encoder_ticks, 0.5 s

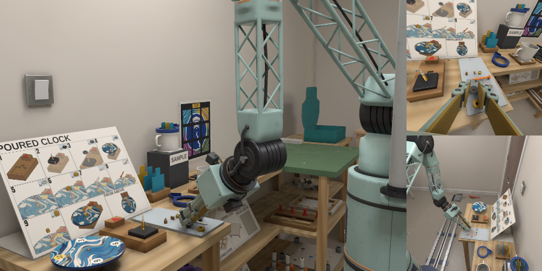R joints -69 47 135 -93 52 2, 474 410 843, 74 -27 -62, -34 -94 0, 23. Torso joints 89. Camera -109 1240 1212, 54 -83 -14, -84 -54 -1
1266,2586,3580,992,2636,2076,23,89

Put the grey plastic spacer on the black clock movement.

1267,2525,3593,969,2633,2014,14,89
